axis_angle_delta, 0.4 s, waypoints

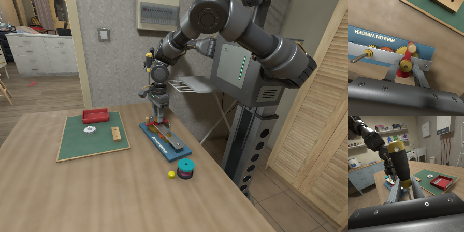R 479 -250 228, 45 89 -6, 89 -45 -1, 26. L 497 36 84, 0 0 -100, 26 -97 0, 38. Base. Camera 673 699 462, -32 -82 -47, -94 32 8

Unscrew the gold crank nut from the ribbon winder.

right position: 0.0 0.0 0.0; gripper: 0.0
left position: 0.0 0.0 0.0; rotation: 0.03 -0.05 -1.00 1.8; gripper: 0.0
base: 0.0 0.0 0.0
